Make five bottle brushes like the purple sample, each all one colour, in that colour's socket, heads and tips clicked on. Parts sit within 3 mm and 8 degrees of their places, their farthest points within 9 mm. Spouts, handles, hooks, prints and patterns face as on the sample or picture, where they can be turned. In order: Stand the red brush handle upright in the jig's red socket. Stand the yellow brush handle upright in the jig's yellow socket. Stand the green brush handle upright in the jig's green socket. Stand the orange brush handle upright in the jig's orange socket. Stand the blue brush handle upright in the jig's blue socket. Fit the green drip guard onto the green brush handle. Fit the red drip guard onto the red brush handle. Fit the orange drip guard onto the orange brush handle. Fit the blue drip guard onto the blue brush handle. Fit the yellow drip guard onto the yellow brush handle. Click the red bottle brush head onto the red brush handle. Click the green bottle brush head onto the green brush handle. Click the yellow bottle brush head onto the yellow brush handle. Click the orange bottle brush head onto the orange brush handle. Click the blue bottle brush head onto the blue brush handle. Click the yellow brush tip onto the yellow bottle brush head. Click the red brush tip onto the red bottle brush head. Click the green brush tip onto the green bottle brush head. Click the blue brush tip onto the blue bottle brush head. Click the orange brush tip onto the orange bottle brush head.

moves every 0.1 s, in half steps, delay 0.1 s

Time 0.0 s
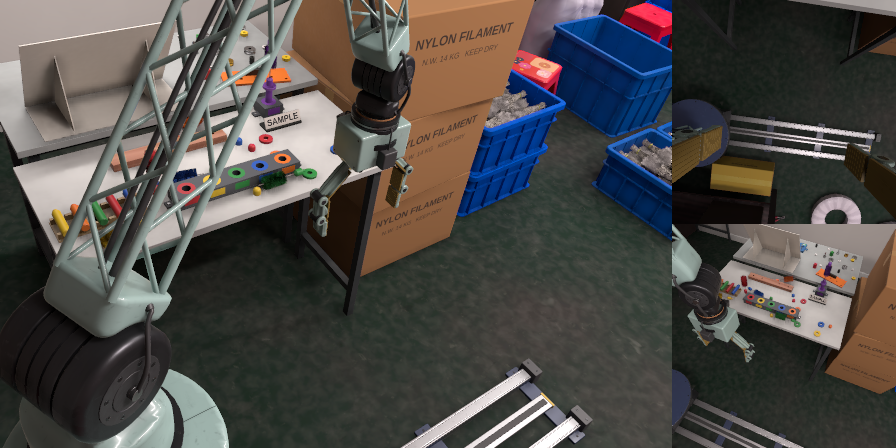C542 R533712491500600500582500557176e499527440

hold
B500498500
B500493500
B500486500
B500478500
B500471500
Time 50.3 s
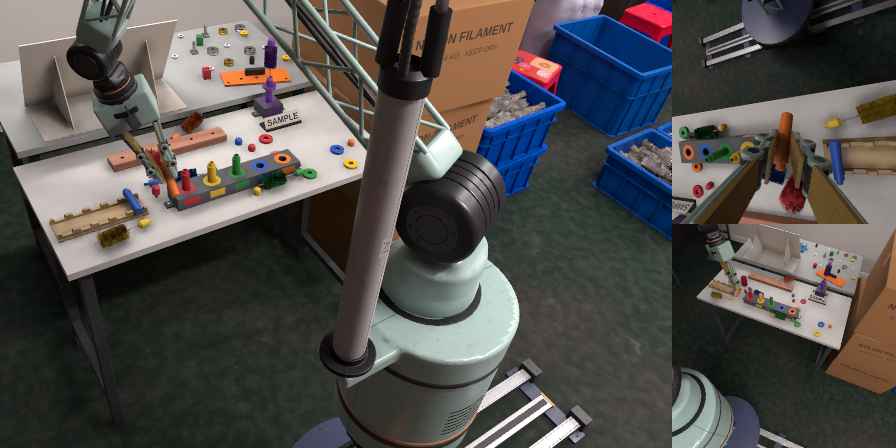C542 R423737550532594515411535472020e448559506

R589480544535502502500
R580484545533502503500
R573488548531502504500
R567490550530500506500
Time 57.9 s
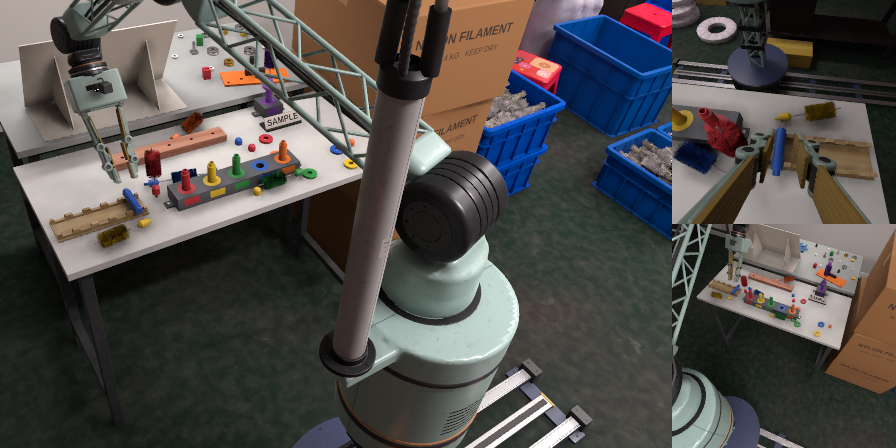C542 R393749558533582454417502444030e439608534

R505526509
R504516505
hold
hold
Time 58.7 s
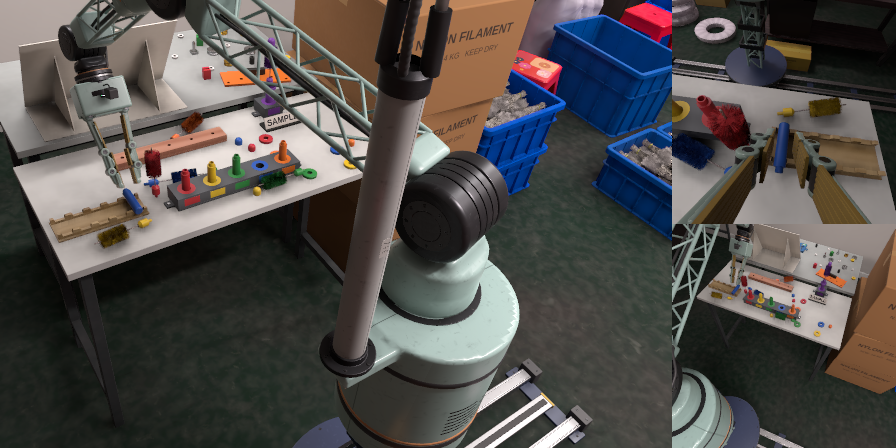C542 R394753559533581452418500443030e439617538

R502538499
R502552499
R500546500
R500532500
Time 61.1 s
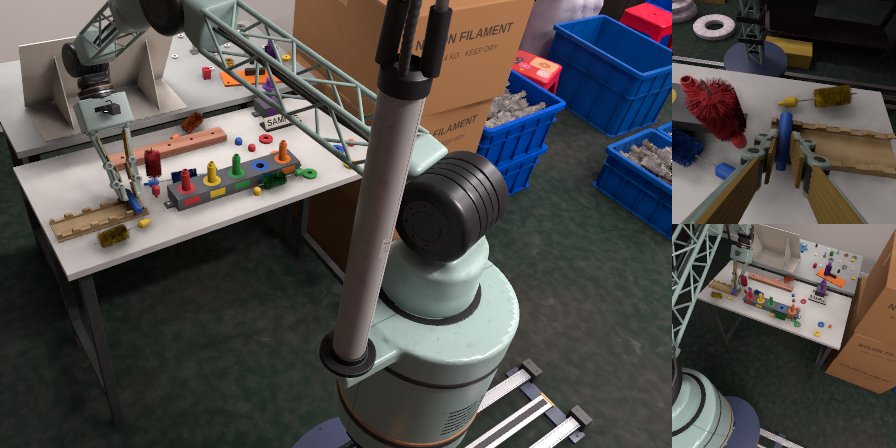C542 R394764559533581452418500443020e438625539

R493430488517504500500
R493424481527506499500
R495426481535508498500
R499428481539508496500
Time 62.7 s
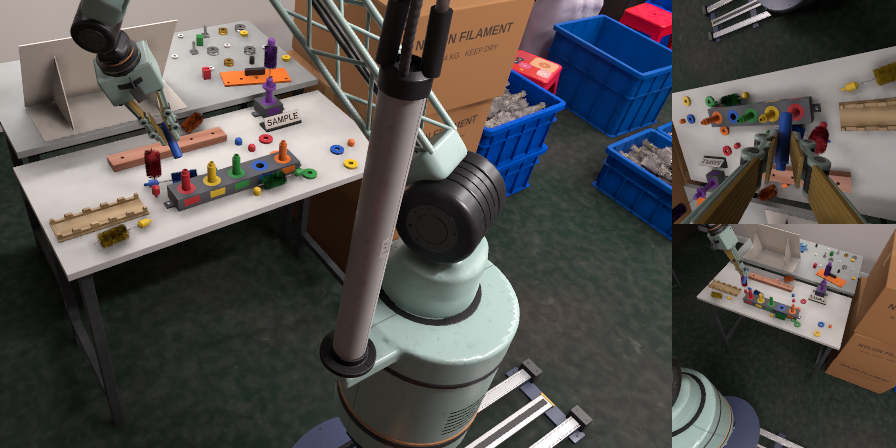C542 R422720565527591532410536474020e457547502

R568496539530498506500
R564500536526498507500
R562504537524498508500
R562506535521498510500
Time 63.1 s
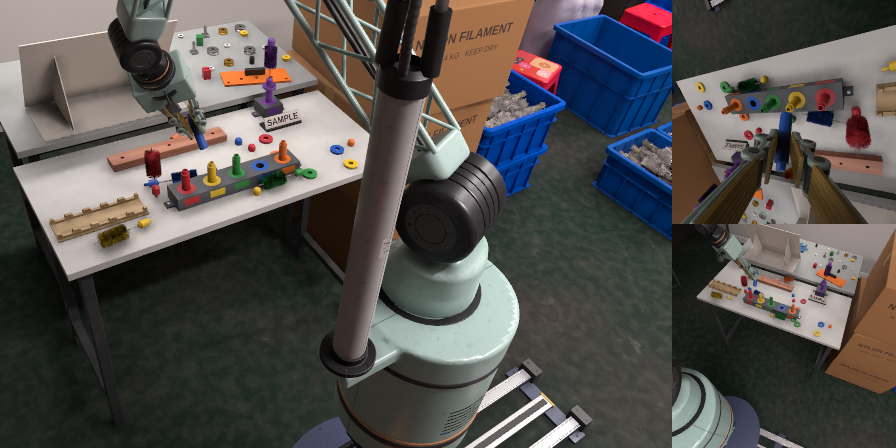C542 R437720573521584550408535480020e462542502

R560508536521498510500
R559512534519498510500
R558516532519496512500
R558520532517496513500
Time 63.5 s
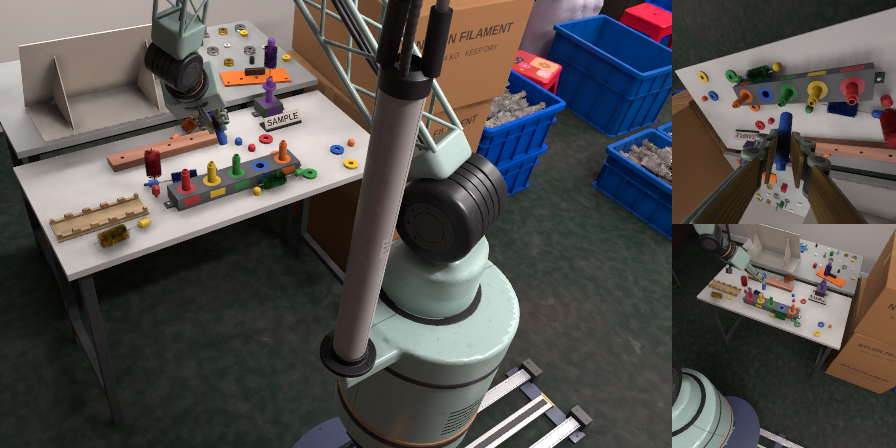C542 R449721580513578561406530482020e466542507

R558524532516498515500
R559530534517498517500
R564544536518498521500
R566554535520498527500
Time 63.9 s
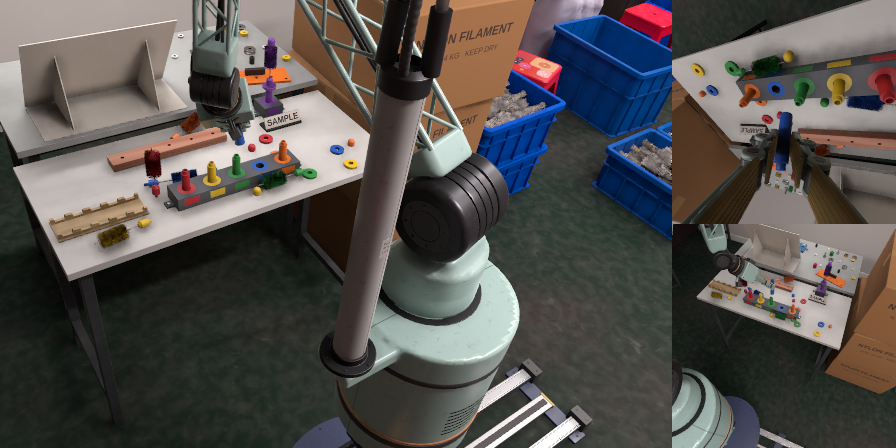C542 R461726587504572570404521483020e469548518

R558566530518498527500
R547570523518498525500
R533564515513500519500
R521552510509500514500
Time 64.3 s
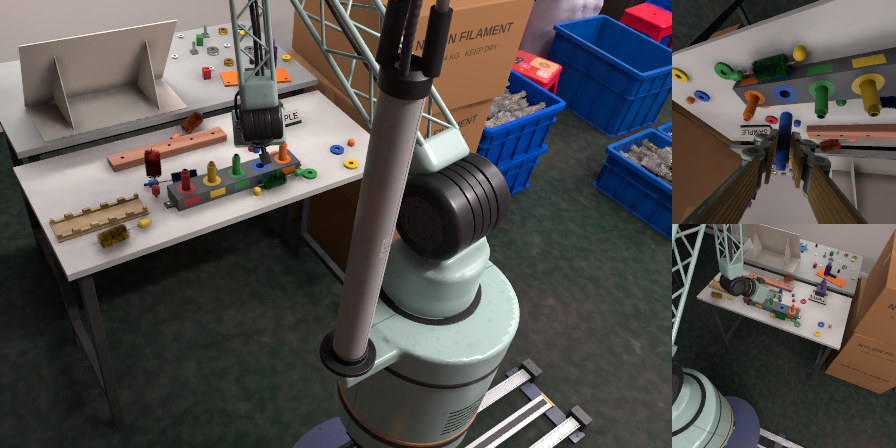C542 R473738593490563577402505483020e470568540

R510536505
R505522502
R503510501
hold
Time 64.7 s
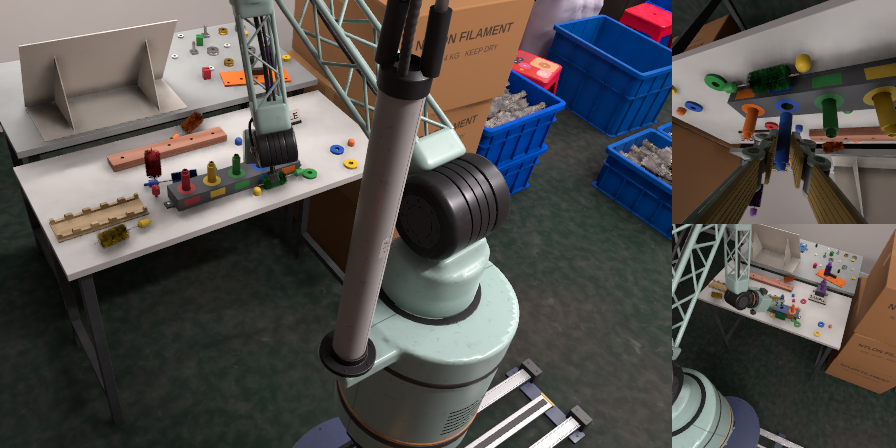C542 R476746594486558580401500483020e469583549

hold
R500514500
R500528500501500502500
R501538502
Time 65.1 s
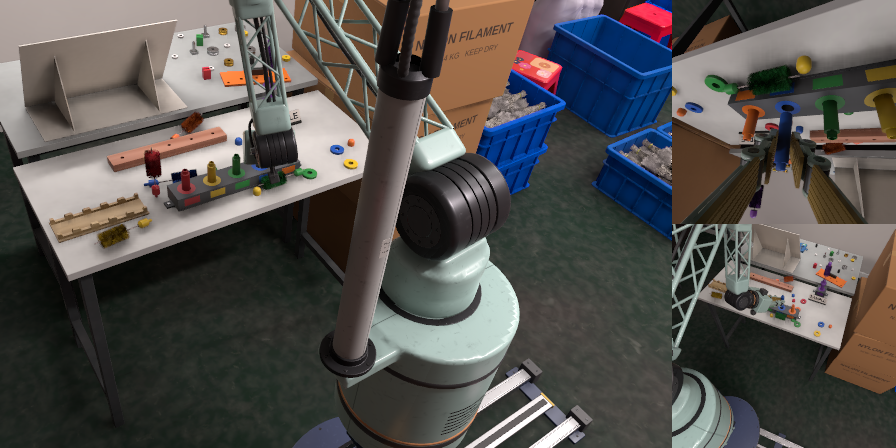C542 R476747594487559580401500483020e468583550

R500536500
R500536500
R500534500
R500526500
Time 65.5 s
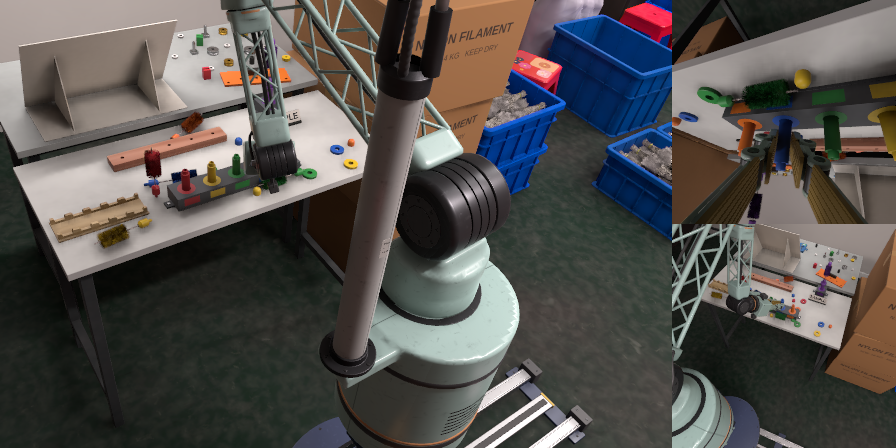C542 R476755594486558580401499483020e466593553

R499516498
hold
hold
hold
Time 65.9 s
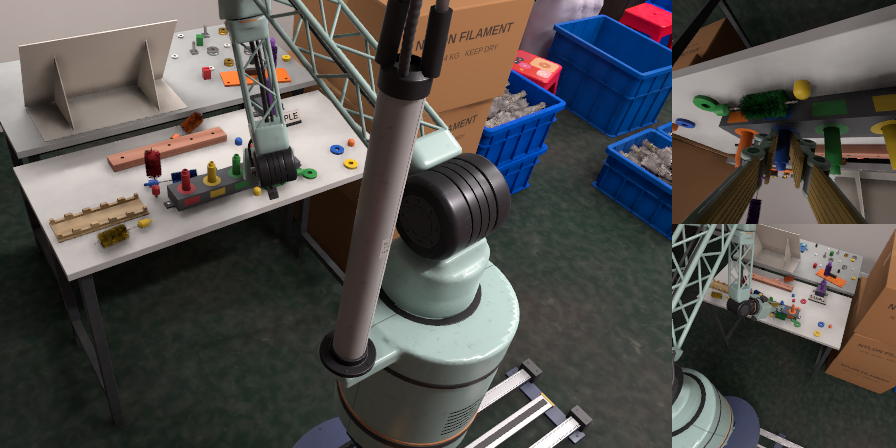C542 R476759594486558580401499483020e465597554

R500502500500500500513
hold
hold
hold
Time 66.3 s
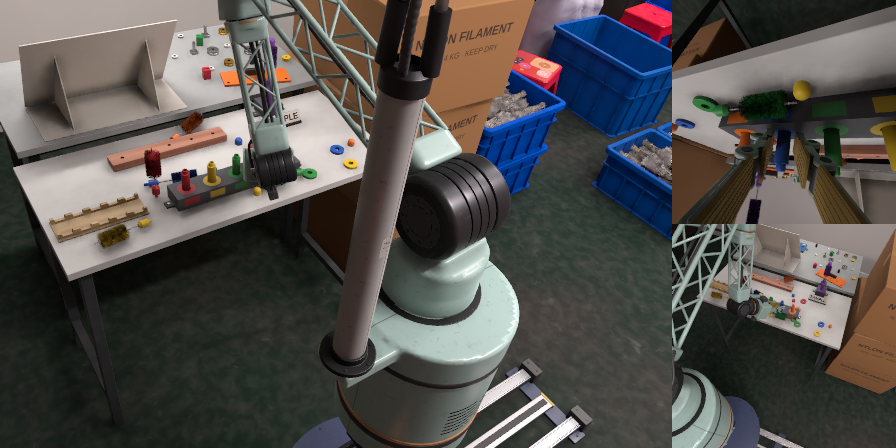C542 R476759594486558580401499483033e465598554

hold
hold
hold
hold
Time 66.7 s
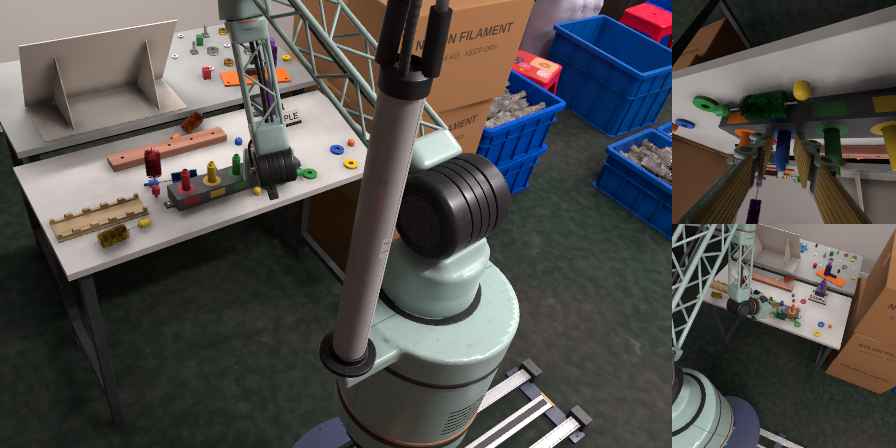C542 R476759594486558580401499483033e465598554

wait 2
R503486490500500500522
R505470479497502499500
R507460472491508499500
R509458471484514497500
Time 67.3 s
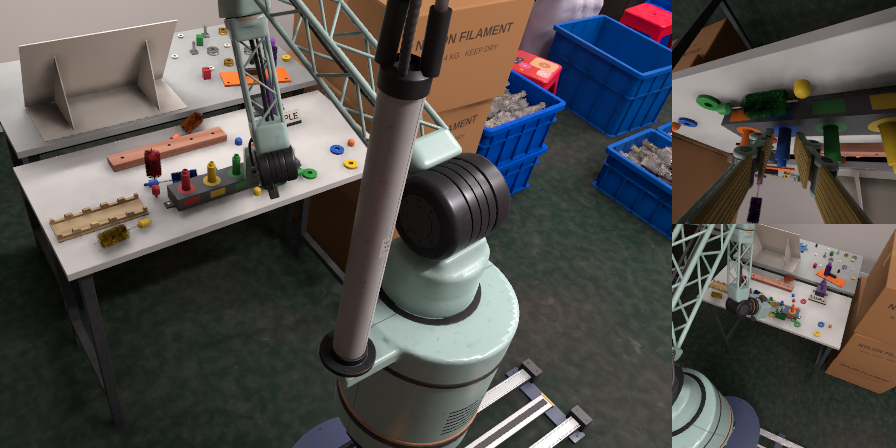C542 R476757593486558580401499483034e464595553

R513458472479522495500
R518458472475526494500
R523460477473530495500
R528462483471532496500
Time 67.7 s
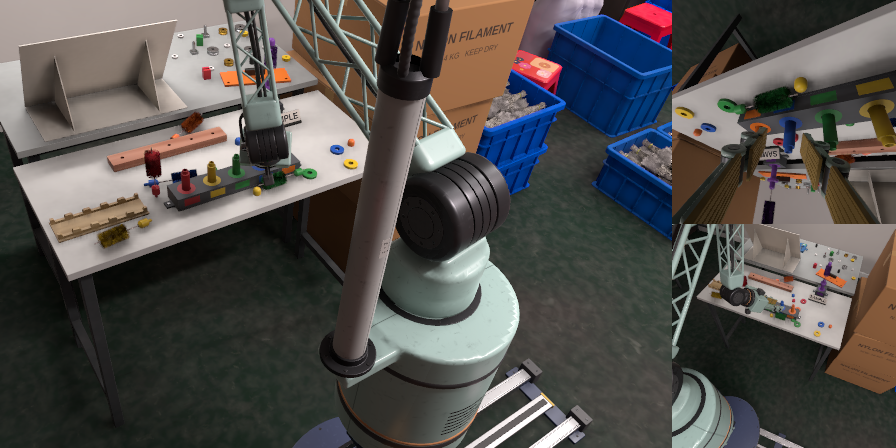C542 R479748586497568573400500496055e466575542

R533462490471532498500
R537466497473532497500
R541470508474534499500
R540476517475534501500
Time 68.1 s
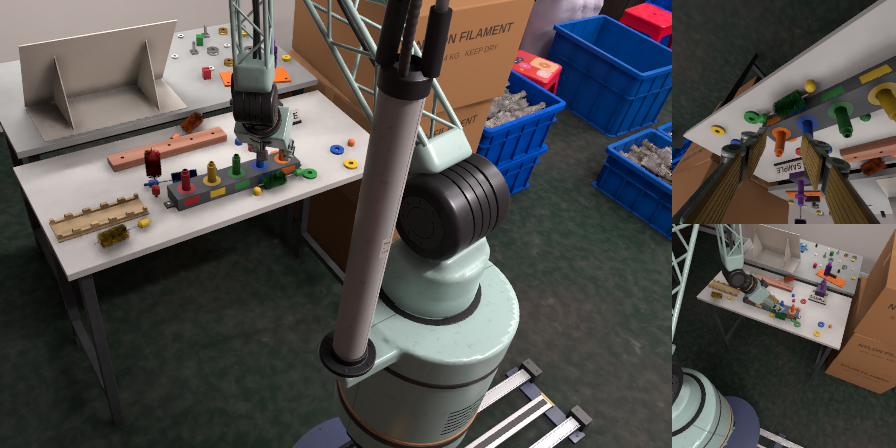C542 R486740584513580559402503518055e476555533

R541482524477534502500
R538488529480532503500
R536496529483530506500
R538500533484530508500
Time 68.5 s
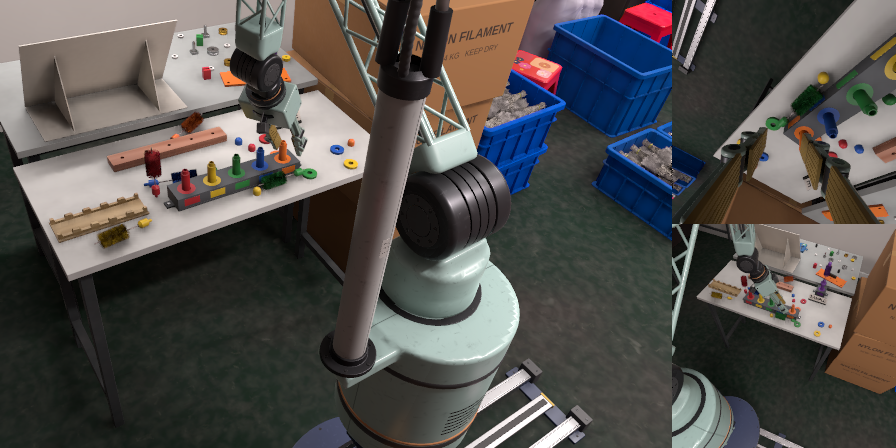C542 R494736588523588542408506539055e488546534

R535504532484530510500
R532510535487530511500
R533516533488528513500
R531522531488528513500
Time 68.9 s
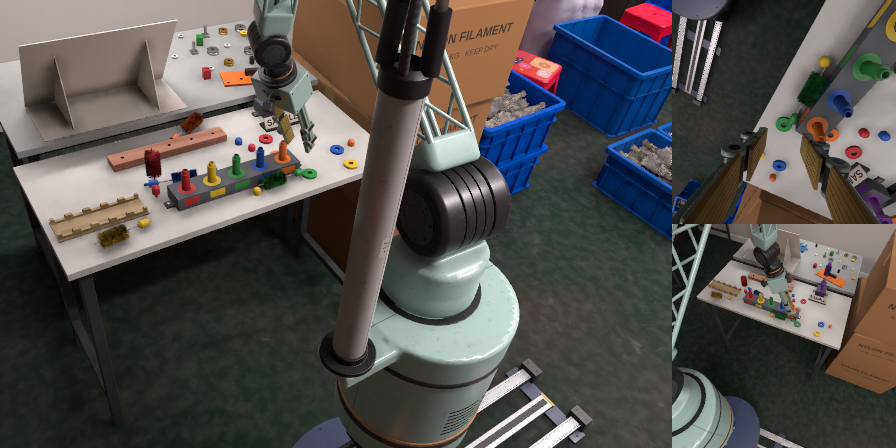C542 R500737594525593528417505555055e499546541

R526524531487528517500
R523528528488528519500
R524532525490526519500
R519536523490524519500
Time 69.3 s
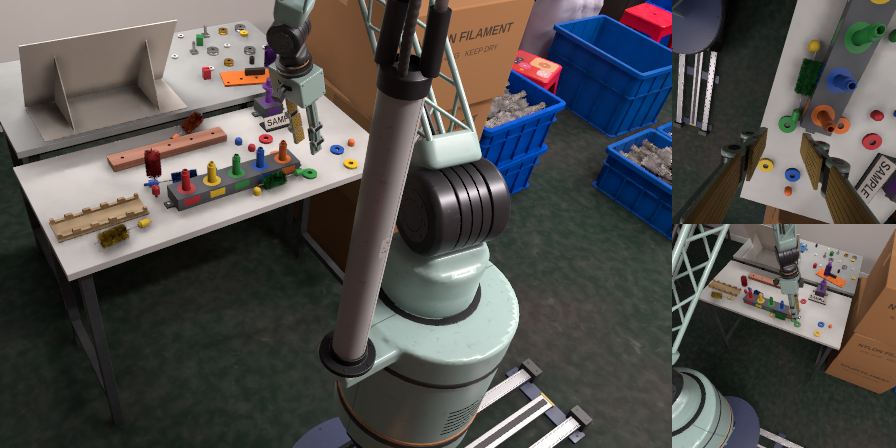C542 R507742601518597514431503572055e509550550

R516534520490524519500
R512534515490520519500
R508530510492518518500
R506526504495514515500
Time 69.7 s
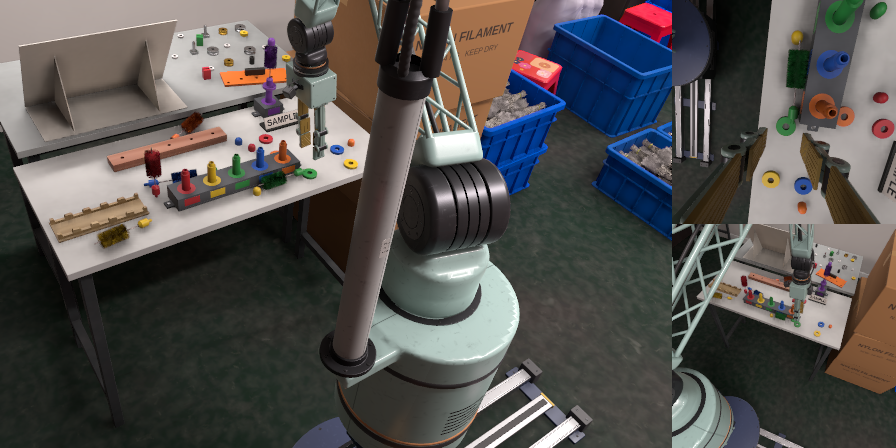C542 R510749606508600504444501583055e518556559

R503522501497510510500
R500516500498504507500
R498512501499502504500
R500508500
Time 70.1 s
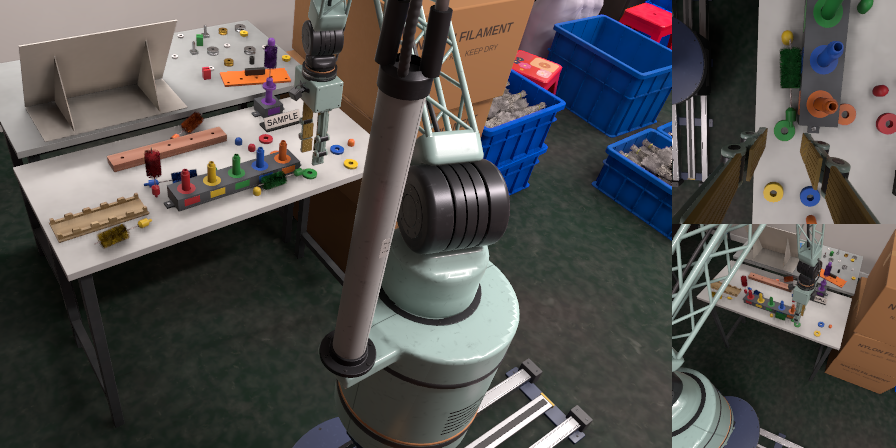C542 R511754606501600500450500587055e523560563

R500504500
hold
hold
hold
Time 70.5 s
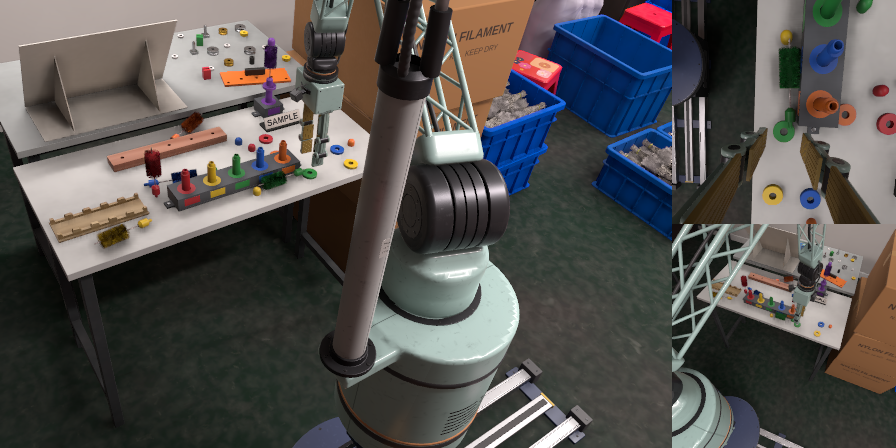C542 R511755606500600500450500587055e523561564

R500526500
R500552500
R500570500
R500560500
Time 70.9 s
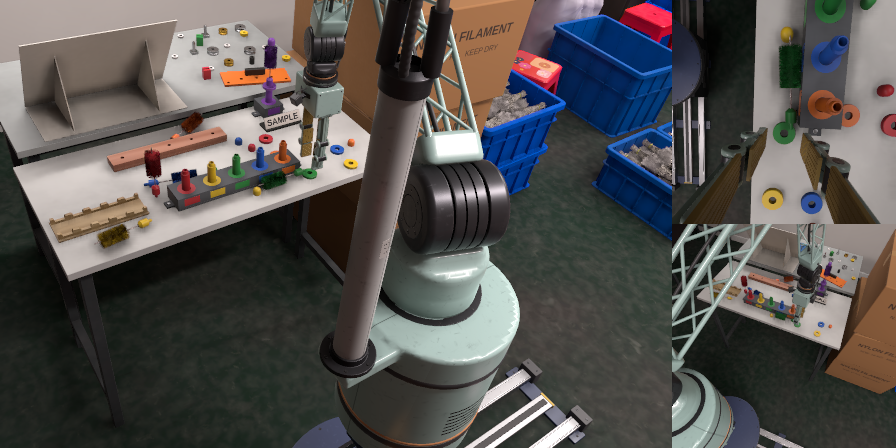C542 R511760606500600500450500587055e522565566

R500540500
R500524500
hold
hold
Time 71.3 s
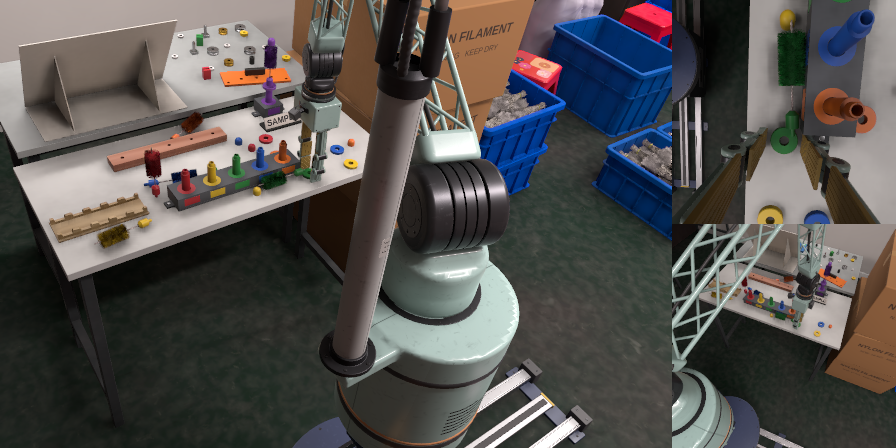C542 R511769606500600500450500587055e521573571

hold
hold
R500500500500500500481
hold
hold
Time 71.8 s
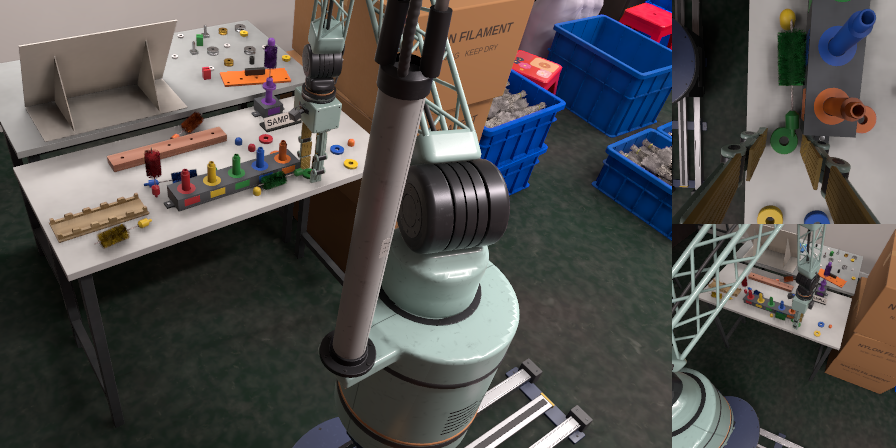C542 R511769606500600500450500587055e521573571

hold
hold
hold
R500500500500500500493
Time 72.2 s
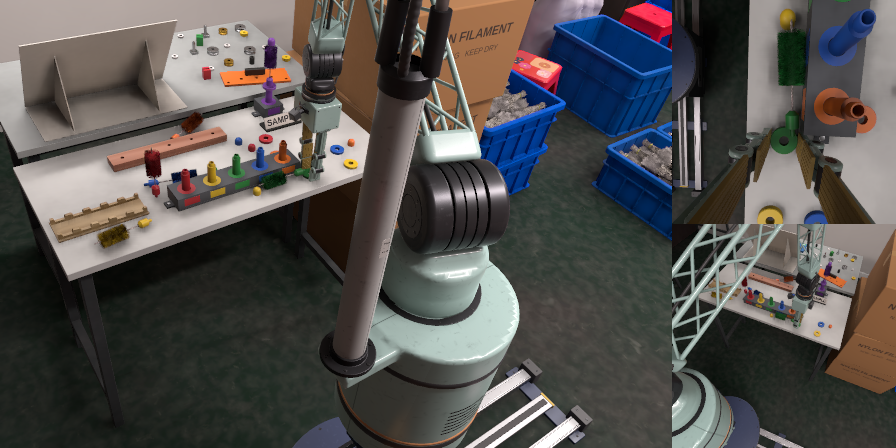C542 R511769606500600500450500587041e521573571

R500500500500500500504
hold
hold
hold
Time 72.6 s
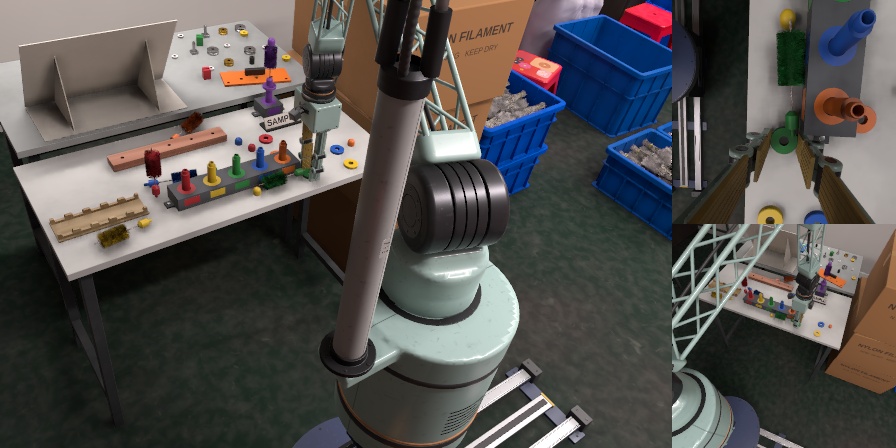C542 R511769606500600500450500587041e521573571

hold
R501500497
R504500492
R508498486
R511498483
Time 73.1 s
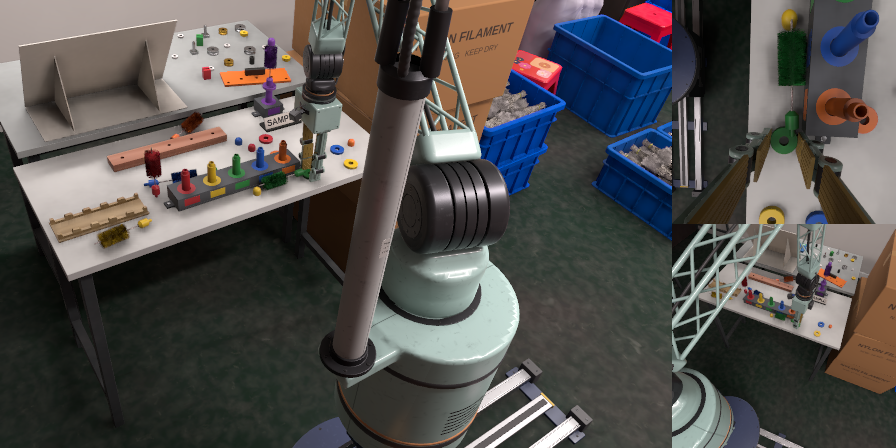C542 R511769605500600500450500587041e521572571

R513500483
R511500483
R511500483
R512500485
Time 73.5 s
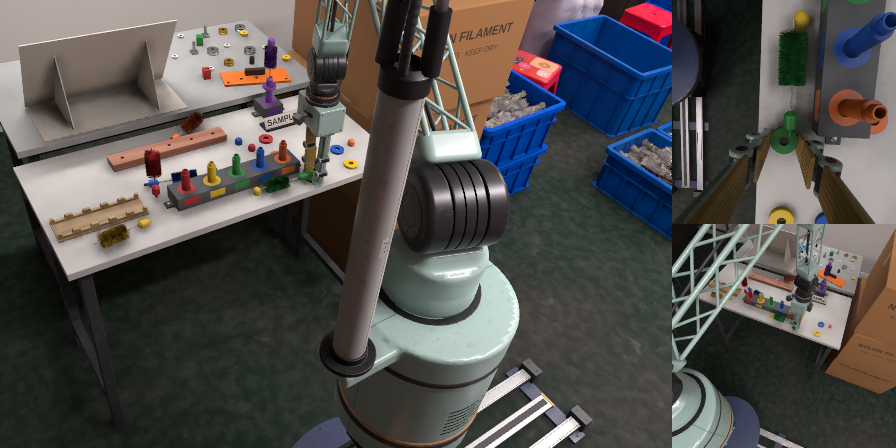C542 R513769602500600500450499587041e522571570

R515500495
R515500501
R515500507
R517500511
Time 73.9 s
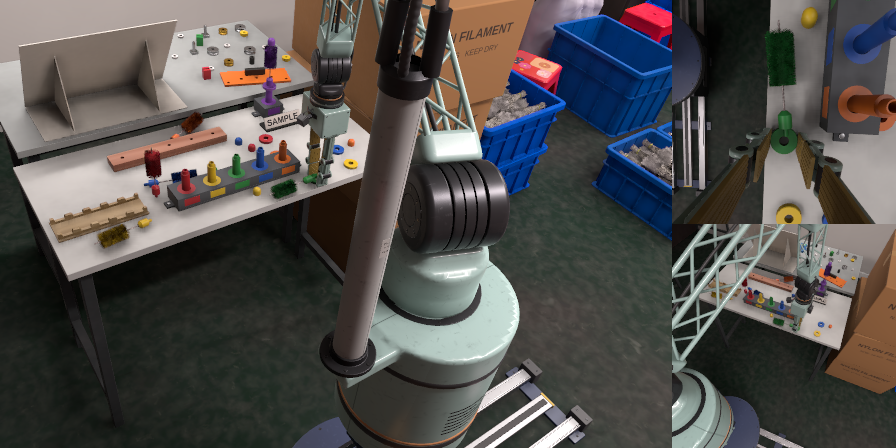C542 R516769601500600500450500587041e524571571

R517500513
R517500513
R515500512
R512498509
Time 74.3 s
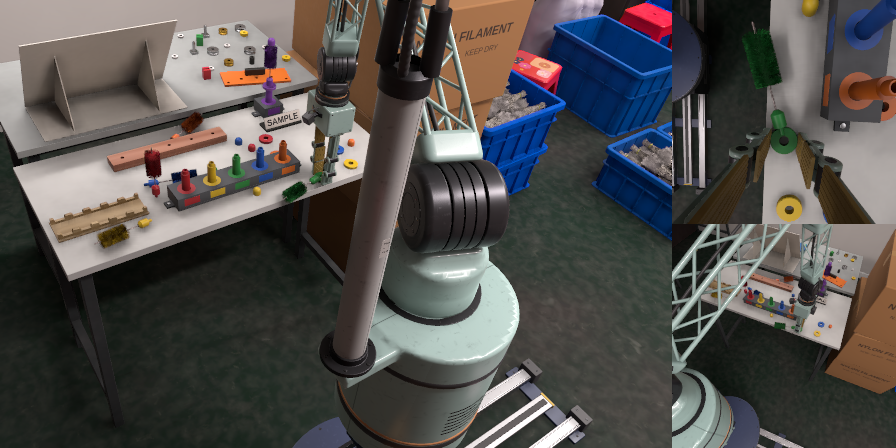C542 R520769603500600500450500587041e527571572

hold
hold
hold
hold
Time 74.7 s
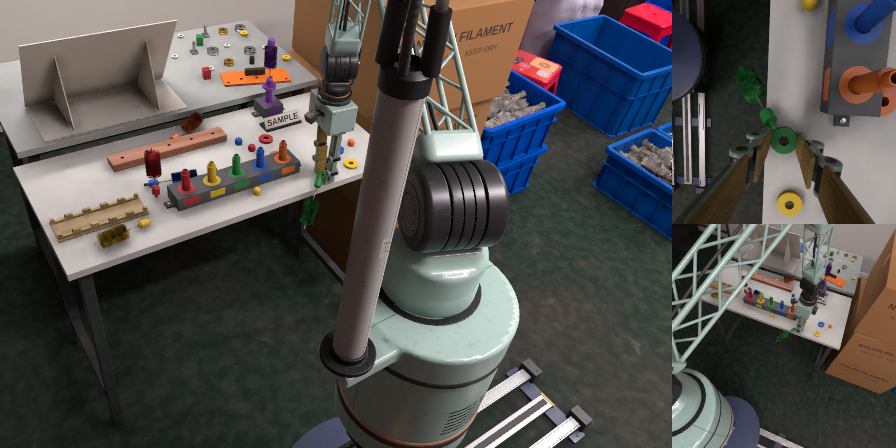C542 R521769604500600500450500587041e529571572

hold
hold
hold
R502500499
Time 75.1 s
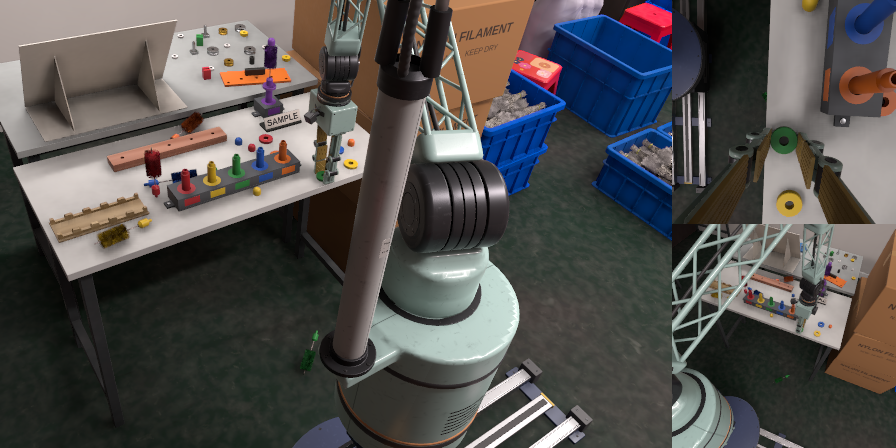C542 R521769604500600500450500587041e529571572

hold
hold
hold
hold
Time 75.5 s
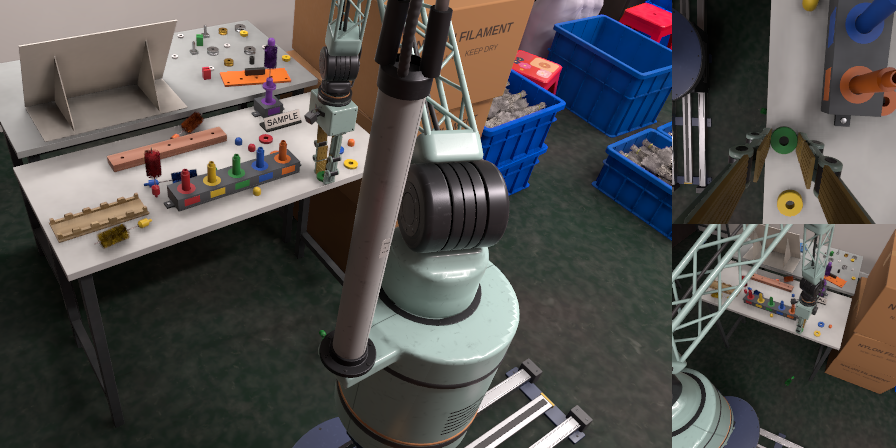C542 R521769604500600500450500587041e529571572

hold
hold
hold
hold
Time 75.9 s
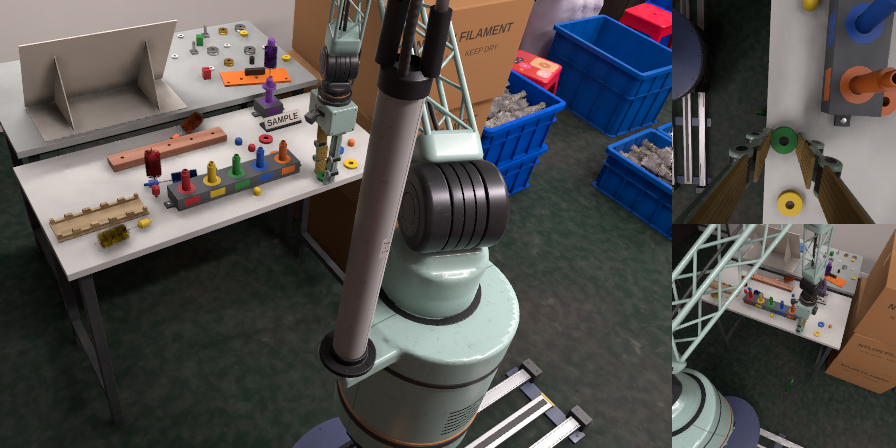C542 R521769604500600500450500587041e529571572

hold
hold
hold
hold
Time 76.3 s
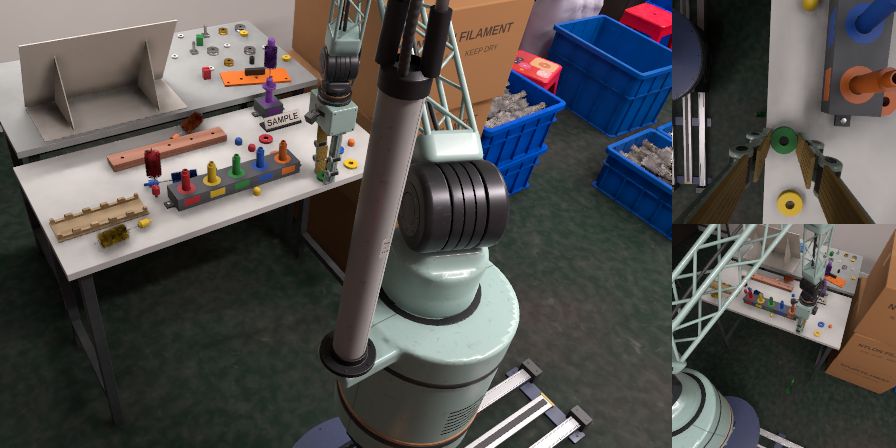C542 R521769604500600500450500587041e529571572

hold
R500482500
R498462501
R488440496500504500500
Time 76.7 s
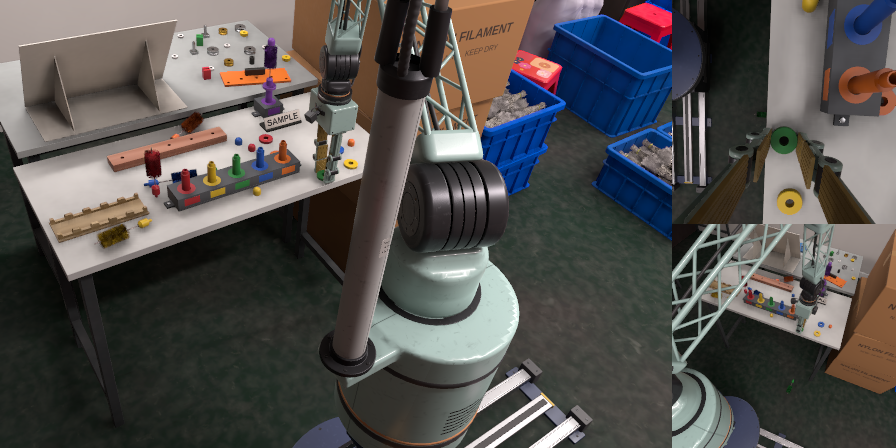C542 R521767604500600500450500587041e529570571

R475430490500508500500
R453424483500514500500
R435424475502518499500
R421434471502520499500
